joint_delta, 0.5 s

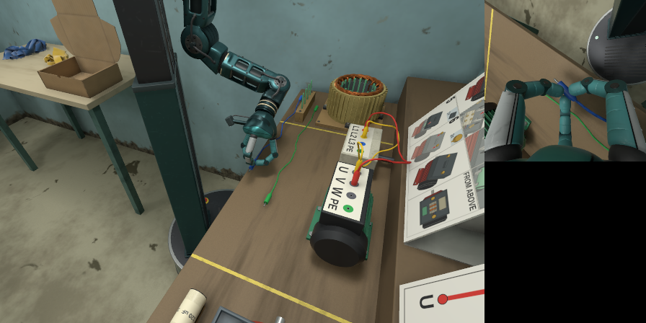R joints 26 -18 86 -66 -91 -67, 119 -206 811, -29 -37 -88, 52 71 -47, 11, tips 0 -12 134, 13 8 135, -12 7 135. Torso joints 812. Base. Camera 14 -813 1355, 9 75 -65, 99 -16 -5

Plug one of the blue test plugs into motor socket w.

R825453665494768333490t500501500i493496496m508496495 B500500500
